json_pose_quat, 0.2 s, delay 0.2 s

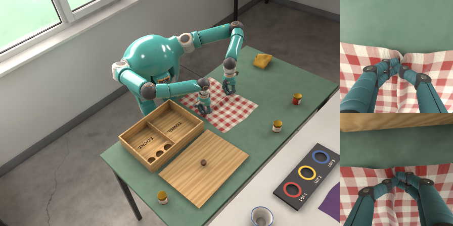R 489 90 14, -3 0 -100, -98 -20 3, 0, tips 0 -3 140, 12 7 144, -12 6 144. L 440 307 16, -1 -1 -100, 98 20 -1, 0, tips 0 3 144, 12 -3 146, -12 -3 146. Base. Camera 1565 -564 1368, -64 26 -72, 49 86 -13
{"right": {"position": [0.489, 0.090, 0.014], "rotation": [0.008, 0.776, -0.631, -0.011], "gripper": 0.000, "thumb": [0.000, -0.003, 0.140], "index": [0.012, 0.007, 0.144], "middle": [-0.012, 0.006, 0.144]}, "left": {"position": [0.440, 0.307, 0.016], "rotation": [0.001, -0.632, -0.775, 0.005], "gripper": 0.000, "thumb": [0.000, 0.003, 0.144], "index": [0.012, -0.003, 0.146], "middle": [-0.012, -0.003, 0.146]}, "base": [0.000, 0.000, 0.000]}

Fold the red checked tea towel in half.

{"right": {"position": [0.489, 0.090, 0.013], "thumb": [0.000, 0.013, 0.131], "index": [0.012, -0.009, 0.137], "middle": [-0.012, -0.010, 0.136]}, "left": {"position": [0.439, 0.308, 0.015], "rotation": [0.002, -0.633, -0.774, 0.007], "thumb": [0.000, 0.005, 0.145]}}
